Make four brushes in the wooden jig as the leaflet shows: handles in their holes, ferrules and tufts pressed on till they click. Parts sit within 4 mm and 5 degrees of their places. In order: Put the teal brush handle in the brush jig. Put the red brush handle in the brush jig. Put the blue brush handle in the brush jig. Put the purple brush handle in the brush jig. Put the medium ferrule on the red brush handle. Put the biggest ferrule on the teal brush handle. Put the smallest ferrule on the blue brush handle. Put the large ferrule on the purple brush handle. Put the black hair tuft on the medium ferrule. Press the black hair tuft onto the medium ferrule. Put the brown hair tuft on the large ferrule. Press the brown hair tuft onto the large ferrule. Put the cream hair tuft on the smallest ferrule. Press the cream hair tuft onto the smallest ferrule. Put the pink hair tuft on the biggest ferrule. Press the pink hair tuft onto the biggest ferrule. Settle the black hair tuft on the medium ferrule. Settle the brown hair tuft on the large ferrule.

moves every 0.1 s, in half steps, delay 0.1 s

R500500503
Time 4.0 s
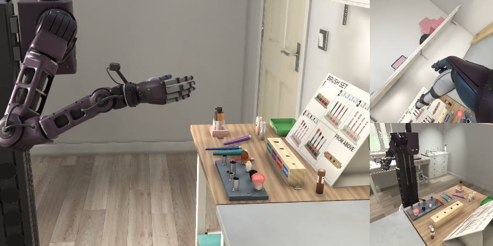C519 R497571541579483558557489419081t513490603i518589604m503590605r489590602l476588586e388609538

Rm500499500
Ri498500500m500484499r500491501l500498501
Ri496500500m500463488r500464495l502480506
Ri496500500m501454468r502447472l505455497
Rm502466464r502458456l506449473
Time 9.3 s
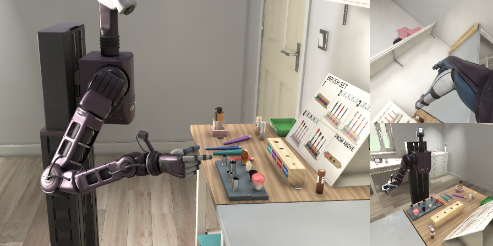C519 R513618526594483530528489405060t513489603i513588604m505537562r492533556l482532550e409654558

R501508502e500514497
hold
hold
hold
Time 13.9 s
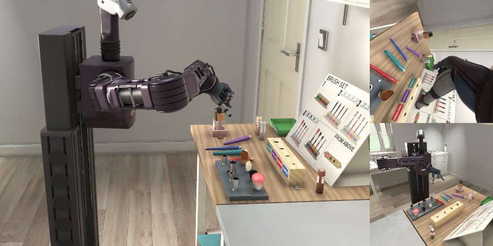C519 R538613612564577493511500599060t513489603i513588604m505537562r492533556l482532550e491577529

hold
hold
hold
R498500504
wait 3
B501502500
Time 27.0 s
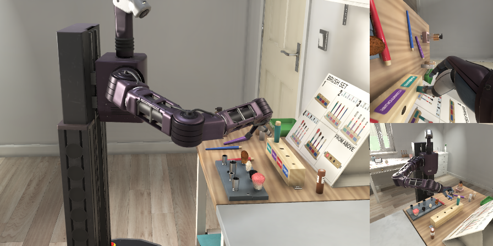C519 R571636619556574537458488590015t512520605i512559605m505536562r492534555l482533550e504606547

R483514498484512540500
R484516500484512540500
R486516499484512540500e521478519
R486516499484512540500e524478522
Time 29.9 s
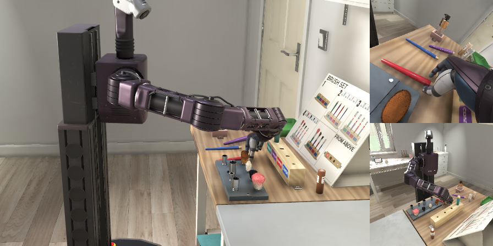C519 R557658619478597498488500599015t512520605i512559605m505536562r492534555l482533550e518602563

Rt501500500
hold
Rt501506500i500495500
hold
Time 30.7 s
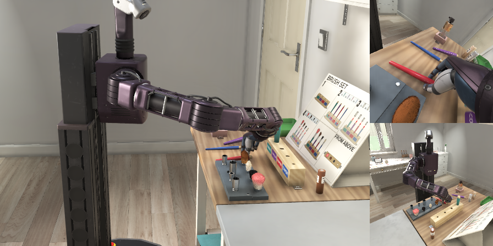C519 R554658618478597497486500599007t513525605i513552606m505536562r492534555l482533550e516602561

Rt500506498i501495498
R498500501t500511496i501491496m500500498r500500498l501500498
R498498501t501514494i502488495m500500497
R498486501t501514495r500500497l501500498e503486500
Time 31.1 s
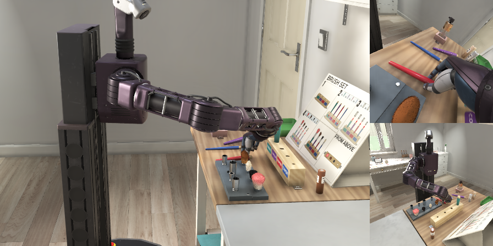C519 R554658619478597497486500599004t513527605i513551605m505537562r492534555l482533550e516602561

R498470501t501509497i501492498m500500497l500500498
R498448501500498497500t500506499i500495499r500500498l500500498
R500430500504496492500m500500497r499500498l500500498
R503422495507494481500t501506499
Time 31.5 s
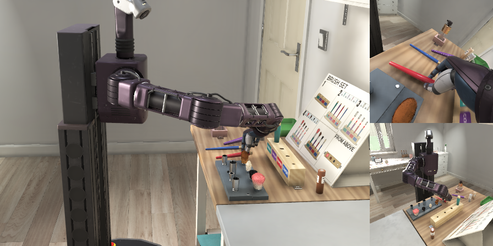C519 R554653618478598497486500599004t513527604i513551606m505537558r492534552l482533547e516599560

R507424489511492470500r500501499l500501499
R508430488513492463500
R508432488515490462500e468476462
R510438487516490460500e465480461
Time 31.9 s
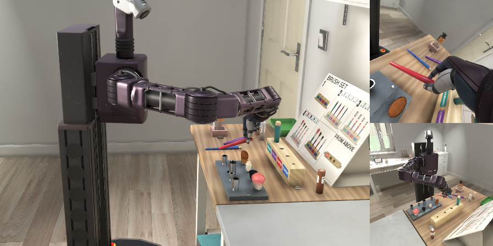C519 R556639617495600503481496598004t513527605i513551606m505537556r492535550l482534545e512593554

R513444484516490460500e465482464
R517454480515490462500e469494469
R519460479515490462500
R522470476515490462500
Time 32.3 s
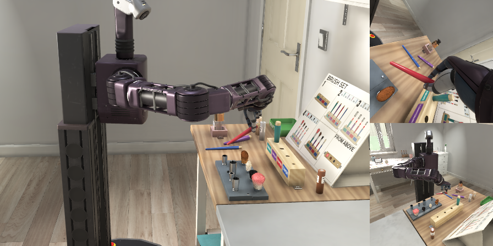C519 R559628614520597514473492596004t513527605i513551606m505537556r492535550l482534545e506590548

R524478472515490462500
R528482471515490462500
R528484471515490459500
R528486471515490459500
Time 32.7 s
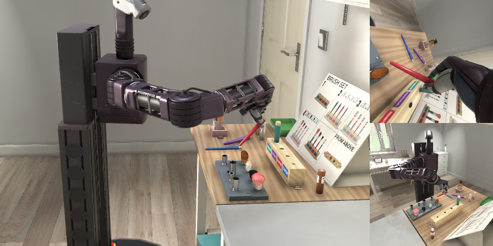C519 R565623609542587525464491593004t513527605i513551606m505537556r492535550l482534545e501593543

R528486471515490462500
R529486473515490462500
R529486473515492462500
R529486473516492460500
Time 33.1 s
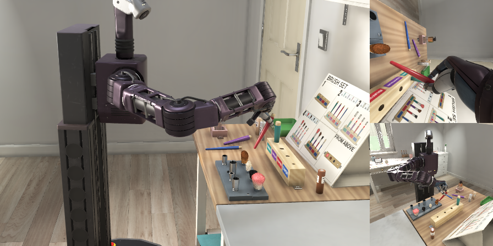C519 R572620603563568538455492589004t513527605i513551606m505537556r492535550l482534545e497599540

R530486470515490459500e492524496
R531488472514490460500
R529490473513492463500
R529496476512492467500e509542514
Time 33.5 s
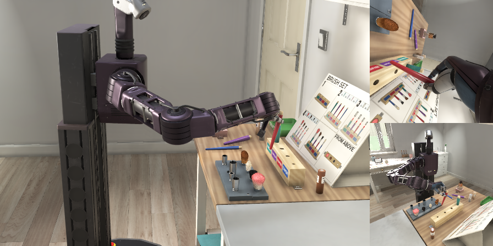C519 R577617598574548547448495586004t513527605i513551606m505537556r492535550l482534545e496603540

R528502477510492471500e513542518
R523508481508494478500e514538520
R517508486507498484500e512526514
R508504494e506516508
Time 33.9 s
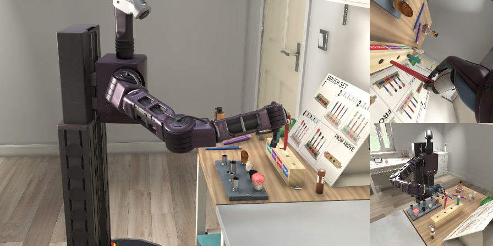C519 R583616593579530554444499583004t513527605i513551606m505537556r492535550l482534545e498610543

hold
hold
R500500503
hold
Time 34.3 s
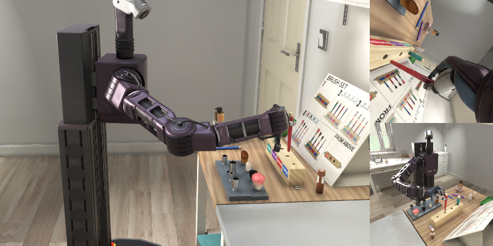C519 R585617592580526554444500583004t513527605i513551606m505537556r492535550l482534545e499612544

hold
R497502503501498502500
R498508501503498503500
R500514503e505518509
R500516503503500503500
R498516501
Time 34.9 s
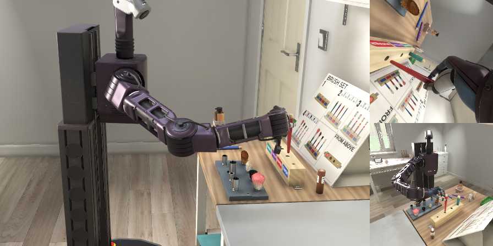C519 R585618592579527556443498582004t513527605i513551606m505537556r492535550l482534545e500613545

R498516501
R498526501
R498536504
R497546503
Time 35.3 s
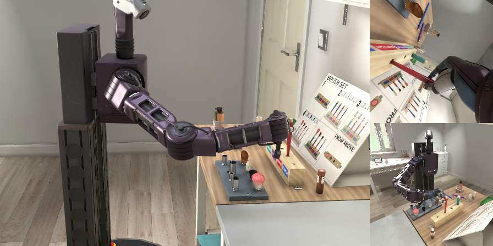C519 R585622592579527556443497582004t513527605i513551606m505537556r492535550l482534545e500616546

R498548501
R498540501
R500528503
hold
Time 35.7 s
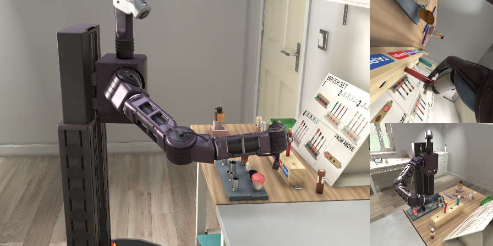C519 R585631592579527556443497582004t513527605i513551606m505537556r492535550l482534545e499620547

R498504501
hold
hold
hold
Rt500503499i501497499
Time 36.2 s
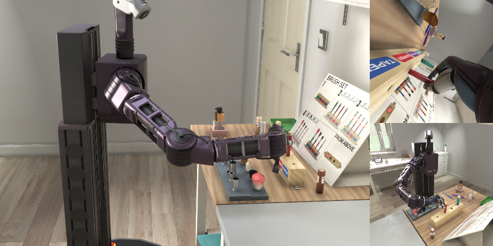C519 R585633592579527556443497582004t513527605i513551606m505537556r492535550l482534545e499621548

Rt501500500i500499500
Rt500498500i500502500
Rt500496500i499504500
Rt499495500i499505500m500500502r500500501l500500501
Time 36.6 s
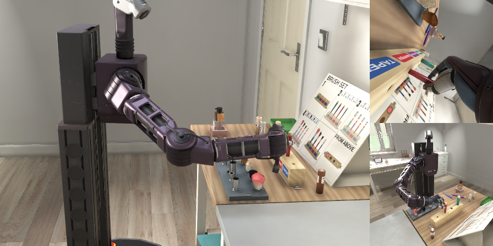C519 R585633592579527556443497582007t513525605i513553606m505537556r492535550l482534545e499621547

Rt500497500r500499502l500499502
Ri500501500m500501503r500499504l500499503
Rt500501499m500500502
Rm500500502l500499502
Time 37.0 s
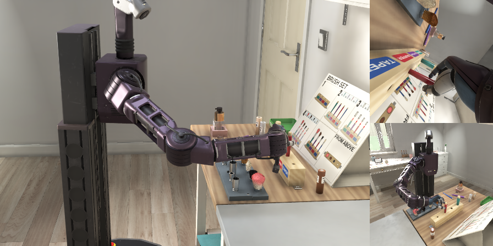C519 R585633592579527556443497582013t513522605i512557606m505537559r492534553l482533548e499621547

Rm500500502r500500502l500500501
R492494499t499498500i500501499l500500501
R484484493m500500502
R469478497498502507500t500499500
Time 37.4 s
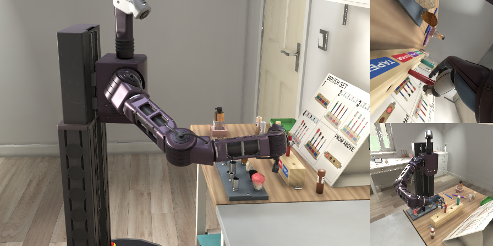C519 R584632592579527556443497582013t513521604i513557605m505537562r492534556l482533550e498621546

R452478514494504515500
R436484535491506526500
R429492552487508534500
R432498559485510538500
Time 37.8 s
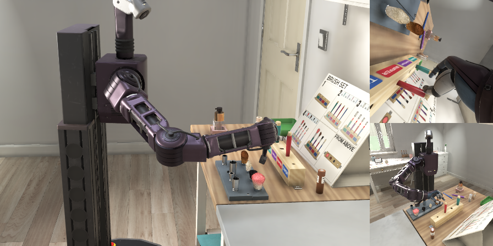C519 R575629595577538552446494584013t513521604i513558605m505537562r492534556l482533550e492618541

R439502561485510538500
R451506559486510540500
R459508557485510541500
R468512555485510541500
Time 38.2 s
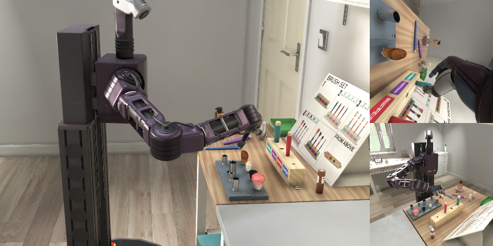C519 R564631606567561542455490589013t513521604i513558605m505537562r492534556l482533550e489613537

R474516553485510541500e533474514
R478518552485510541500
R480520551485510541500
R481520552484510540500
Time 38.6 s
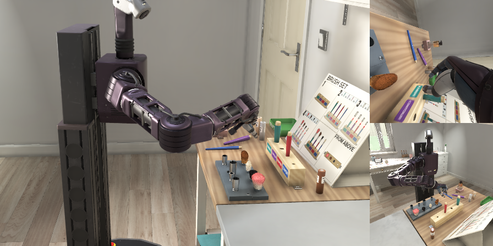C519 R558635616548583529465488593013t513521604i513558605m505537562r492534556l482533550e497607541

R481520552484510540500
R481520552484510540500
R481520552486510540500
R483522551486510540500
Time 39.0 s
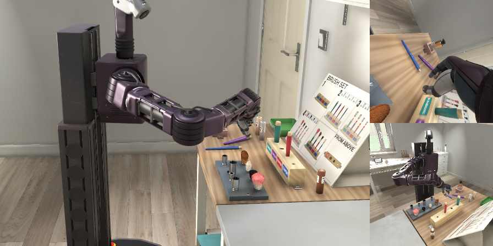C519 R554640625526595517474490596013t513521604i513558605m505537562r492534556l482533550e506606549

R483522551485510541500
R483522551484510540500
R483520551485510538500e541492552
R481522549485510538500
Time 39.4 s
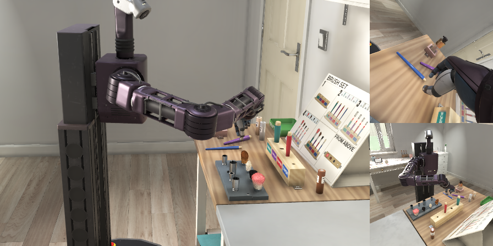C519 R550644633503600508482493598013t513521604i513558605m505537562r492534556l482533550e513605556

R482522547485510536500
R485518538487508529500
R489512530491506520500
R494508518495504512500
